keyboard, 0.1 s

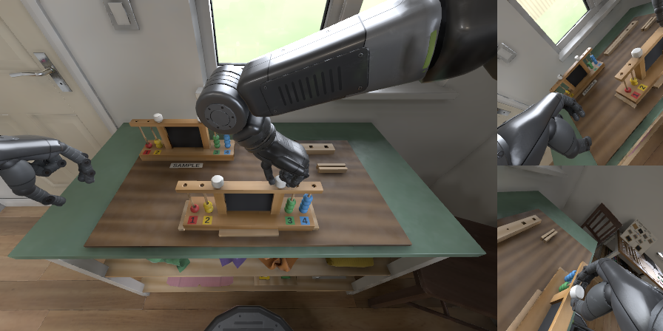R 74 311 254, 0 100 0, 100 0 4, 20, tips 14 28 124, 24 63 125, 6 64 125, -10 43 56, -22 41 51. L -327 266 198, 0 100 0, -26 0 -97, 37, tips 15 -20 124, 24 -72 125, 6 -73 125, -10 -40 66, -22 -39 59. Base. Head 0 37. Camera 490, 0 72 69, 100 0 0

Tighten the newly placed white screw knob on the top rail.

R> q1 thumb -1 -1 0 index 0 1 -1 middle 0 1 -1
